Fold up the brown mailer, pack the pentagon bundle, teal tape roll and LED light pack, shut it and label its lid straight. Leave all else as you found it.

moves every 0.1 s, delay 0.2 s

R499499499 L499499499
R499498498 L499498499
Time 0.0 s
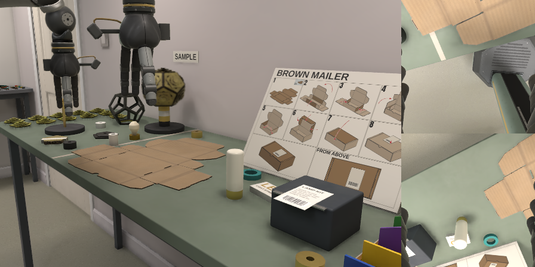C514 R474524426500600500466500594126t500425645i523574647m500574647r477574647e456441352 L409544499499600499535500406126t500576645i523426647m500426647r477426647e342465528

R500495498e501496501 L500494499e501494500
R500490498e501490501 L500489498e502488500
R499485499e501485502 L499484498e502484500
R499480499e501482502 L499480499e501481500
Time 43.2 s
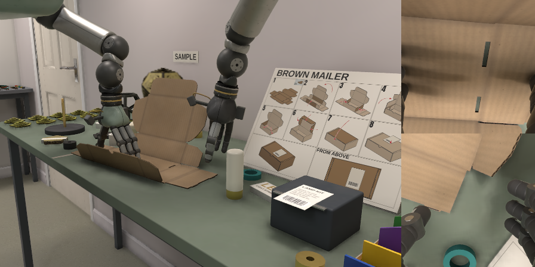C514 R511571478480598507524498597080t500450645i523548647m500548647r477548647e542457415 L437581504500600500421500562126t500577645i523426646m500425646r477426646e385476543

R463502476501497499500e500505493 Lt500498501
R467498488502489496500e499501507 Lt500497501
R474495502503479491500e496501523
R485494509503472488500i500498500e495498530 Lt500496502
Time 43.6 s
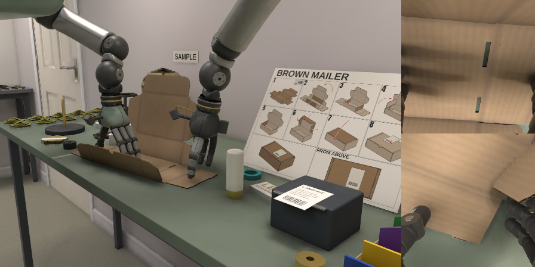C514 R498576469481598507523497597080t500450645i523549646m500548647r477548647e542461411 L437581504500600500421500561126t500577644i523426646m500426646r477426647e384476543

R495494512503469488500e495494529 Lm500501501r500501500
R500495511502469489500e495492527
R500495510502469490500e494493525
R498497509501469491500e493493525 Li500501501
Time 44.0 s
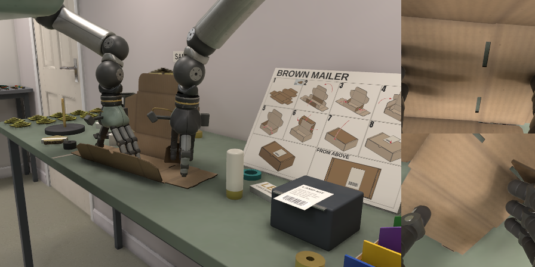C514 R491574471493600507484492598080t500450645i523548646m500548647r477548647e540461422 L437581504500600500421500561126t500577644i523426646m500426646r477426646e385476543

R495497510500468491500i500500501 Lt500495503r500501501
R489500509499471492500
R481503510498475493500 Lm500502501
R482507516498484496500i500501500 Lt500495502
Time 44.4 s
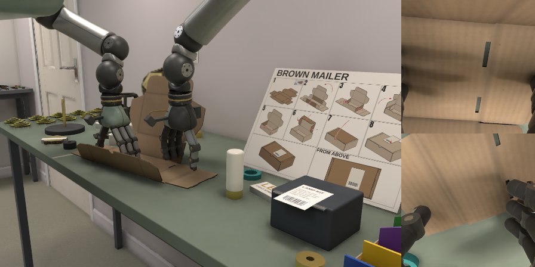C514 R491573475504600509440495580080t500450645i523547647m500548647r477547647e537458433 L437581504500600500421500561126t500577644i523426647m500426647r477426646e385476543

R490508525499494498500
R496506521r500502500 Lt500495502
R499502510
L498511500t500494502
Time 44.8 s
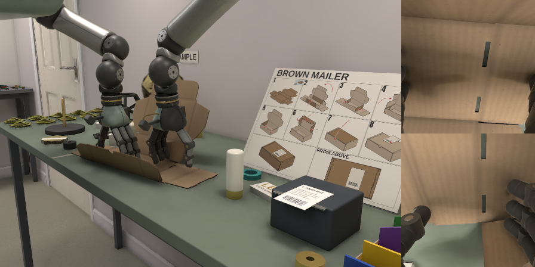C514 R485576482509599508422502562080t500450645i523548647m500548647r477547647e530460445 L437581504500600500421500561126t500576645i523426647m500426647r477426647e385476543

Rr500503500
R500490494
R500476486e509484492
R503468479500497500500e514476486
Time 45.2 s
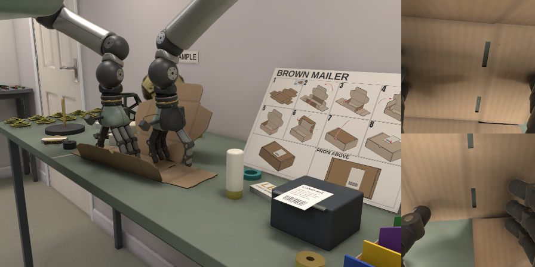C514 R484576485509599508422502562080t500450645i523548647m500548647r477548647e529461447 L437581504500600500421500561126t500576645i523426647m500425647r477426647e385476543

R506466475500494500500e517475479
R509476475500486501500r500499500e515480474
R509489477499475501500 Lm500503500
R508498478498469500500e515501467 Lt500493503r500502501
